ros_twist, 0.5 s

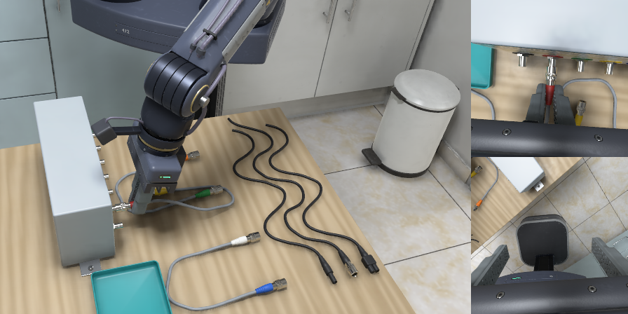R 435 -96 313, 0 0 -100, 0 -100 0, 110. L 639 125 51, 14 -21 -97, -83 -56 0, 10. Camera 1209 353 714, -73 -11 -67, -23 97 10

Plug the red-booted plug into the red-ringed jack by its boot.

right_twist: {linear: {x: 0.000, y: 0.000, z: 0.000}, angular: {x: 0.00, y: 0.00, z: 0.00}}
right_gripper: {position: 0.110}
left_twist: {linear: {x: 0.000, y: 0.000, z: 0.000}, angular: {x: 0.00, y: 0.00, z: 0.00}}
left_gripper: {position: 0.000}
